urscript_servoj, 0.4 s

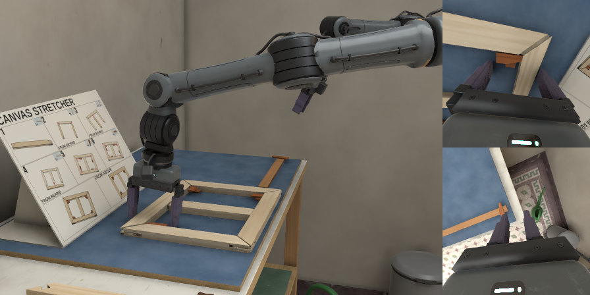R joints 91 44 -90 103 -76 -19 -39, 577 -209 184, 42 4 -91, 9 -100 0, 32. L joints 81 41 -101 35 -69 8 12, 608 521 34, 9 2 -100, 96 25 10, 94. Torso joints 456. Base. Camera -83 1345 460, 51 -82 -24, -85 -53 1
servoj([1.5918, 0.7694, -1.5680, 1.7959, -1.3190, -0.3286, -0.6731]) # right
rq_move(168) # right
servoj([1.4098, 0.7115, -1.7571, 0.6184, -1.2021, 0.1454, 0.2129]) # left
rq_move(0) # left
set_torso([0.456])
set_base([0.000, 0.000, 0.0000])

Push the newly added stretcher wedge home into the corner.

servoj([1.5905, 0.7695, -1.5687, 1.7960, -1.3174, -0.3302, -0.6734]) # right
servoj([1.4063, 0.7069, -1.7756, 0.5627, -1.1980, 0.1808, 0.1716]) # left
set_torso([0.457])
set_base([0.000, 0.000, -0.0001])
